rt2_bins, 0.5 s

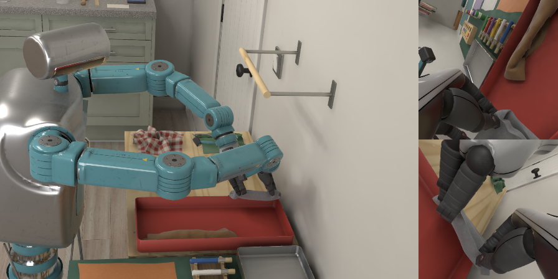R 706 -103 104, 37 0 -93, 0 100 0, 0, tips 14 37 125, 17 51 126, 4 49 125. L 610 -103 102, 37 0 -93, 0 100 0, 0, tips 12 -36 126, 17 -50 125, 3 -52 126. Base. Camera 241 -1516 1019, 17 87 -46, 99 -15 8

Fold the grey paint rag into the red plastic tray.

0 127 104 103 128 128 128 255 128 128 128 128 128 128 128 128 128 129 103 103 128 128 128 255 128 128 128 128 128 128 128 128 128 128 128 128
